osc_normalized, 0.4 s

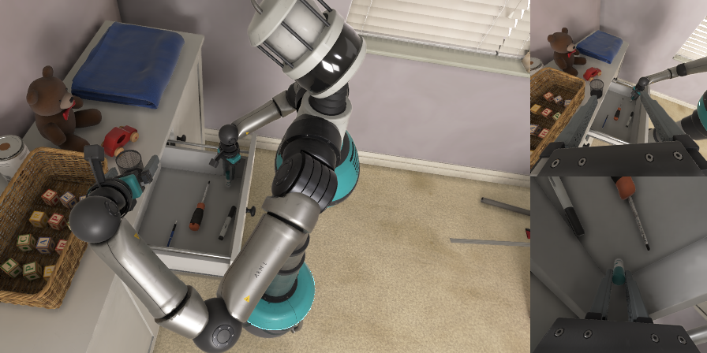R 269 -227 77, -2 -3 -100, 88 -48 0, 21. L 366 185 585, 22 -82 -52, -86 -41 29, 80. Camera 58 597 1199, 5 -61 -79, -97 -22 10

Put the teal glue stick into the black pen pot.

[0.155, 0.106, 0.401, 0.080, -0.023, -0.019, 0.55, 0.000, 0.000, 0.000, 0.000, 0.000, 0.000, -1.00]
